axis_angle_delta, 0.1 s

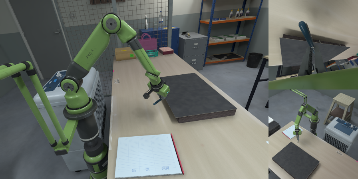R 454 55 126, 31 38 -87, -62 78 11, 10. Camera 254 -634 609, 5 86 -50, 99 -11 -9

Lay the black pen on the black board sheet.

position: 3.8 3.7 0.1; rotation: 0.21 0.37 0.90 1.7; gripper: 0.0
